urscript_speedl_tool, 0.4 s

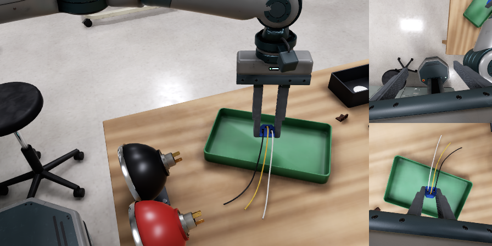R 130 502 506, -1 99 -12, -99 0 13, 29. L -249 165 764, 0 100 0, 42 0 -91, 128. Camera 563, -5 68 73, 100 8 0

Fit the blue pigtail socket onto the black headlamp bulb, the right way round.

speedl(in_tool([0.022, 0.021, -0.043, 0.03, -0.23, -0.69]), a=5) # right
rq_move(217) # right
speedl(in_tool([0.000, 0.000, 0.000, 0.00, 0.00, 0.00]), a=5) # left
rq_move(0) # left
